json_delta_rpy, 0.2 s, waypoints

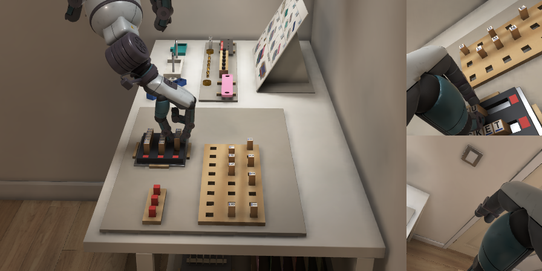R 669 -182 522, 0 0 -100, 100 0 0, 119, tips 21 -14 152, 30 130 154, 6 130 155. L 624 322 59, 0 2 -100, -97 -26 -1, 2, tips 21 -41 153, 24 -72 155, 9 -55 79. Camera 984 -1036 768, -19 87 -45, 98 21 -1

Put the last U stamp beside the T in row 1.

{"right": {"position": {"x": 0.0, "y": 0.0, "z": -1.0}, "index": {"index_x": 0.0, "index_y": -0.1, "index_z": 0.0}, "middle": {"middle_x": 0.0, "middle_y": -0.1, "middle_z": 0.0}}, "left": {"position": {"x": -0.2, "y": -0.3, "z": 0.1}, "grip": 0.04, "thumb": {"thumb_x": -0.2, "thumb_y": 2.4, "thumb_z": 0.1}, "index": {"index_x": 0.0, "index_y": -1.9, "index_z": 0.3}, "middle": {"middle_x": 0.0, "middle_y": -0.1, "middle_z": 0.0}}}
